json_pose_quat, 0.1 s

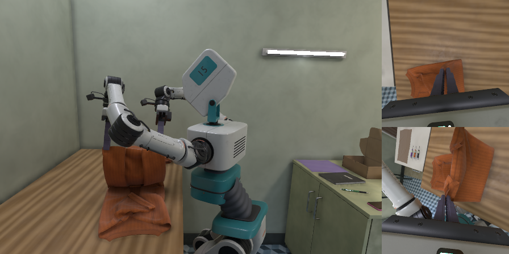R 220 227 235, -27 45 -85, 55 -66 -52, 4. L 388 367 237, 10 9 -99, 65 -76 -1, 8. Base. Camera -381 1053 518, 47 -86 -19, -88 -48 3
{"right": {"position": [0.220, 0.227, 0.235], "rotation": [0.267, -0.909, -0.317, 0.053], "gripper": 0.004}, "left": {"position": [0.388, 0.367, 0.237], "rotation": [0.026, -0.937, -0.343, -0.062], "gripper": 0.008}, "base": [0.000, 0.000, 0.000]}

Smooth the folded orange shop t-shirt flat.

{"right": {"position": [0.223, 0.223, 0.236], "rotation": [0.267, -0.911, -0.309, 0.051], "gripper": 0.006}, "left": {"position": [0.394, 0.362, 0.237], "rotation": [0.026, -0.940, -0.334, -0.062], "gripper": 0.007}, "base": [0.000, 0.000, 0.017]}
